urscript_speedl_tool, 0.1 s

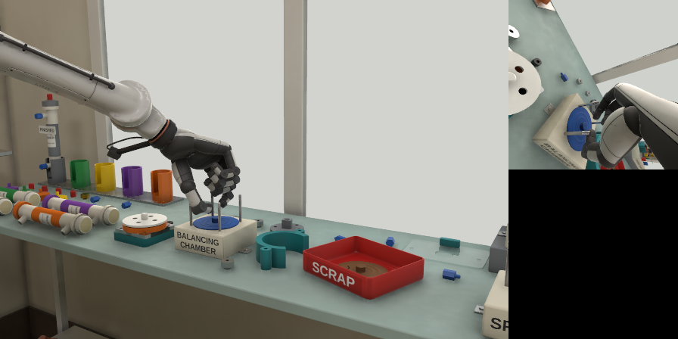R -79 296 1068, 42 88 -22, 54 -5 84, 14, tips 25 42 154, 24 92 157, 9 62 105, -14 57 94, -31 56 83. Camera 375, 0 19 98, 100 1 0

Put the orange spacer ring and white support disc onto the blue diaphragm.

speedl(in_tool([-0.060, 0.003, -0.109, 0.00, 0.00, 0.00]), a=5)
rq_move(229)
set_thumb([0.000, 0.000, 0.000])
set_index([0.000, 0.000, 0.000])
set_middle([0.000, 0.000, 0.000])
set_ring([0.000, 0.000, 0.000])
set_little([0.000, 0.000, 0.000])
